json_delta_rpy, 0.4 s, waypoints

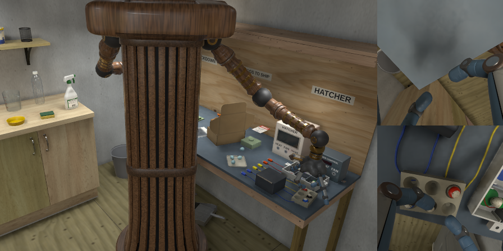R -281 -748 901, 1 0 -100, 19 -98 0, 32, tips 0 -26 163, 145 0 158, 0 25 163, -146 0 157. L 729 88 1020, 0 -1 -100, -67 -74 1, 46, tips 0 32 163, 144 0 159, 0 -33 163, -146 0 157. Base. Camera -1605 -21 1858, 91 -7 -42, -6 -100 3

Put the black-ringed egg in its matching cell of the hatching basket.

{"right": {"position": {"x": -26.8, "y": -1.7, "z": -2.2}, "rotation": {"roll": -0.1, "pitch": 0.6, "yaw": -3.3}, "thumb": {"thumb_x": 0.0, "thumb_y": -0.1, "thumb_z": -0.1}, "index": {"index_x": -0.1, "index_y": 0.0, "index_z": 0.2}, "middle": {"middle_x": 0.0, "middle_y": 0.1, "middle_z": -0.1}, "ring": {"ring_x": -0.1, "ring_y": 0.0, "ring_z": -0.1}}, "left": {"position": {"x": 0.1, "y": 0.1, "z": -0.2}, "rotation": {"roll": -0.1, "pitch": 0.0, "yaw": 0.0}, "thumb": {"thumb_x": 0.0, "thumb_y": 0.1, "thumb_z": 0.0}, "index": {"index_x": 3.5, "index_y": 0.0, "index_z": -3.4}, "middle": {"middle_x": 0.0, "middle_y": -0.1, "middle_z": -0.1}, "ring": {"ring_x": 0.2, "ring_y": 0.0, "ring_z": 0.7}}, "base": {"forward": -0.1, "left": 0.0, "turn_left": 0.0}}
